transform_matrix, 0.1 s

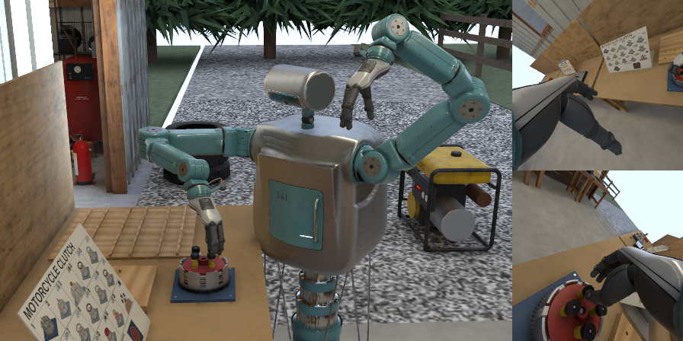R 462 -37 123, 4 7 -100, 49 87 8, 26, tips 15 26 124, 24 67 125, 6 67 125. L 325 306 496, 0 0 -100, -100 0 0, 96, tips 15 12 123, 21 -106 124, 4 -106 125. Base. Camera 1563 1000 776, -75 -60 -28, -63 78 0
right matrix: -0.872 0.488 0.042 0.462 0.490 0.869 0.071 -0.037 -0.002 0.082 -0.997 0.123; gripper: 0.026; thumb: 0.015 0.026 0.124; index: 0.024 0.067 0.125; middle: 0.006 0.067 0.125
left matrix: 0.000 -1.000 -0.002 0.325 -1.000 0.000 -0.001 0.306 0.001 0.002 -1.000 0.496; gripper: 0.096; thumb: 0.015 0.012 0.123; index: 0.021 -0.106 0.124; middle: 0.004 -0.106 0.125
base: 0.000 0.000 0.000

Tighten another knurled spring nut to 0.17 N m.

right matrix: -0.935 0.353 0.030 0.462 0.355 0.932 0.075 -0.038 -0.001 0.081 -0.997 0.123
left matrix: 0.001 -1.000 -0.003 0.325 -1.000 -0.001 0.000 0.306 0.000 0.003 -1.000 0.496
